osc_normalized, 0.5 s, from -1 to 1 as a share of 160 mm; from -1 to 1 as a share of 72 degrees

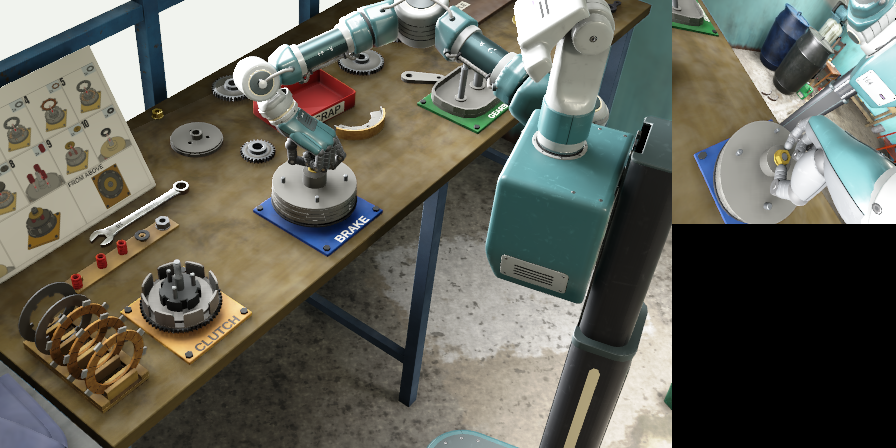R 497 -97 955, 0 0 -100, -97 -24 0, 14, tips 17 27 106, 17 68 108, 7 43 74, -10 40 66, -21 39 59. Base. Camera -75 1145 2044, 29 -69 -67, -91 -42 3

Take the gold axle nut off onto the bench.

[0.008, 0.003, 0.001, -0.001, -0.004, -0.759, 0.70, 0.000, 0.000, 0.000, 0.000, 0.000, 0.000, 0.000, 0.000, 0.000, 0.000, 0.000, 0.000, 0.000, 0.000, 0.000, 0.000, 0.000, 0.000]
